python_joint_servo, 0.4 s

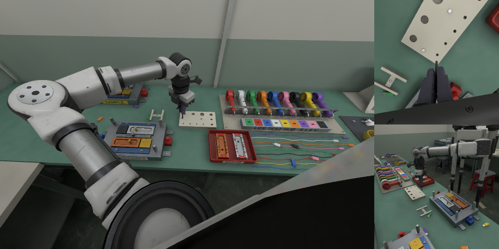R joints -34 105 91 112 76 83 -10, 663 -175 119, -1 -1 -100, -92 -40 1, 4. Torso joints 601. Base. Head -22 52. Camera 240 -28 585, 57 -23 -79, -38 -93 0
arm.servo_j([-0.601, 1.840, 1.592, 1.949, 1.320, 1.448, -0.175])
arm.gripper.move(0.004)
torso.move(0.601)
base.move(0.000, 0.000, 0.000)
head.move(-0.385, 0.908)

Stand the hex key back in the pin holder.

arm.servo_j([-0.595, 1.819, 1.649, 1.971, 1.372, 1.395, -0.308])
arm.gripper.move(0.000)
